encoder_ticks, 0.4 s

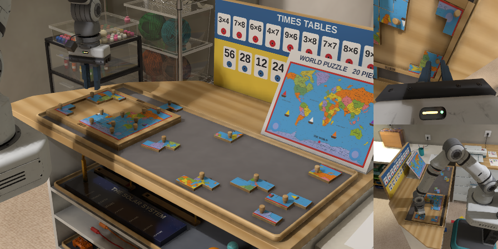R joints -26 38 112 0 31 0, 502 220 67, 0 0 -100, -45 89 0, 22. Torso joints 506. Base. Camera -355 -1034 667, 63 64 -44, 71 -71 0
1747,2477,3321,2048,2397,2043,22,506,0,0,2048

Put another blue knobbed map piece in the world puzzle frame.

1838,2432,3387,2047,2376,1953,22,506,0,0,2048
